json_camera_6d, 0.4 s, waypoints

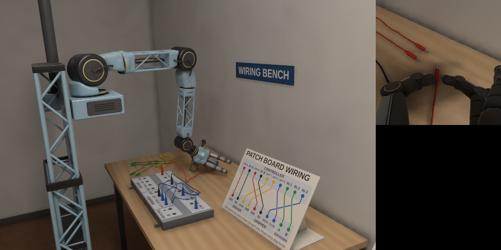R 149 245 2029, 63 52 58, 68 -1 -73, 15, tips 0 -20 158, 30 124 157, 0 18 160, -30 123 159. Base. Camera 765, -5 -97 -24
{"arm": {"position": [0.149, 0.245, 2.029], "rotation": [0.378, -0.852, 0.361, 0.682, -0.007, -0.732], "gripper": 0.015, "thumb": [0.000, -0.020, 0.158], "index": [0.030, 0.124, 0.157], "middle": [0.000, 0.018, 0.160], "ring": [-0.030, 0.123, 0.159]}, "base": [0.000, 0.000, 0.000]}

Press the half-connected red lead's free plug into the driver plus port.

{"arm": {"position": [0.156, 0.250, 2.035], "rotation": [0.374, -0.853, 0.365, 0.688, -0.009, -0.726], "gripper": 0.015, "thumb": [0.000, -0.020, 0.158], "index": [0.030, 0.124, 0.158], "middle": [0.000, 0.017, 0.160], "ring": [-0.030, 0.125, 0.156]}, "base": [0.000, 0.000, 0.000]}
